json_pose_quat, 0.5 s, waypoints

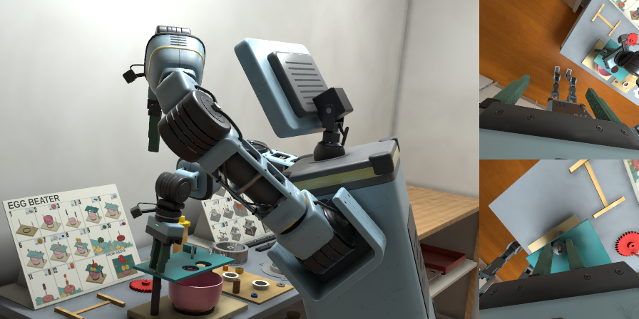R 495 -88 973, 9 11 -99, 77 -64 0, 27. L 406 161 1332, 0 0 -100, 0 -100 0, 110. Base. Camera -104 1510 1544, 24 -96 -16, -96 -26 9
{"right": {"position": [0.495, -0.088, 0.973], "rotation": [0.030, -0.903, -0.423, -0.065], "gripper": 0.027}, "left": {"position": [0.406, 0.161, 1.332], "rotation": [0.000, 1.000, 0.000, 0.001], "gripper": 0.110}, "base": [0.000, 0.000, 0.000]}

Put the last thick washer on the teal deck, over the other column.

{"right": {"position": [0.495, -0.088, 0.972], "gripper": 0.042}}
